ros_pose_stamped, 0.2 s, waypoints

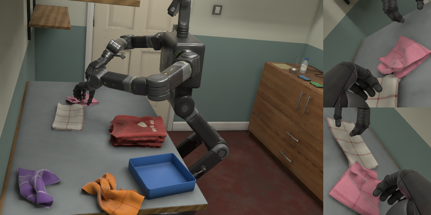R 443 -106 102, 12 9 -99, 80 58 15, 51, tips 15 14 124, 21 80 126, 4 80 126, -13 81 122, -28 82 110. L 508 136 85, 9 -18 -98, -46 86 -20, 38, tips 15 -20 124, 21 -73 126, 4 -74 126, -12 -74 122, -28 -76 110. Base. Camera 586 1742 784, -26 -88 -40, -96 23 13
right_pose: {position: {x: 0.4434, y: -0.1059, z: 0.1016}, orientation: {x: 0.453, y: 0.889, z: 0.066, w: 0.033}}
right_gripper: {position: 0.0512}
right_thumb: {thumb_x: 0.0148, thumb_y: 0.0138, thumb_z: 0.1244}
right_index: {index_x: 0.0214, index_y: 0.0800, index_z: 0.1258}
right_middle: {middle_x: 0.0044, middle_y: 0.0800, middle_z: 0.1257}
right_ring: {ring_x: -0.0128, ring_y: 0.0807, ring_z: 0.1216}
right_little: {little_x: -0.0277, little_y: 0.0824, little_z: 0.1095}
left_pose: {position: {x: 0.5076, y: 0.1364, z: 0.0850}, orientation: {x: -0.241, y: 0.965, z: -0.098, w: 0.021}}
left_gripper: {position: 0.0384}
left_thumb: {thumb_x: 0.0151, thumb_y: -0.0202, thumb_z: 0.1244}
left_index: {index_x: 0.0209, index_y: -0.0734, index_z: 0.1256}
left_middle: {middle_x: 0.0038, middle_y: -0.0737, middle_z: 0.1257}
left_ring: {ring_x: -0.0124, ring_y: -0.0737, ring_z: 0.1216}
left_little: {little_x: -0.0279, little_y: -0.0757, little_z: 0.1095}
base: {forward: 0.0000, left: 0.0000, turn_left: 0.000}

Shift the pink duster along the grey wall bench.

right_pose: {position: {x: 0.4636, y: -0.0888, z: 0.0959}, orientation: {x: 0.449, y: 0.891, z: 0.058, w: 0.029}}
right_gripper: {position: 0.0521}
right_thumb: {thumb_x: 0.0149, thumb_y: 0.0130, thumb_z: 0.1244}
right_index: {index_x: 0.0214, index_y: 0.0807, index_z: 0.1258}
right_middle: {middle_x: 0.0044, middle_y: 0.0798, middle_z: 0.1256}
right_ring: {ring_x: -0.0127, ring_y: 0.0813, ring_z: 0.1216}
right_little: {little_x: -0.0276, little_y: 0.0826, little_z: 0.1094}
left_pose: {position: {x: 0.5160, y: 0.1427, z: 0.0815}, orientation: {x: -0.213, y: 0.972, z: -0.093, w: 0.020}}
left_gripper: {position: 0.0382}
left_thumb: {thumb_x: 0.0153, thumb_y: -0.0200, thumb_z: 0.1244}
left_index: {index_x: 0.0209, index_y: -0.0735, index_z: 0.1256}
left_middle: {middle_x: 0.0039, middle_y: -0.0738, middle_z: 0.1257}
left_ring: {ring_x: -0.0124, ring_y: -0.0738, ring_z: 0.1215}
left_little: {little_x: -0.0279, little_y: -0.0759, little_z: 0.1095}
base: {forward: 0.0000, left: 0.0002, turn_left: 0.000}
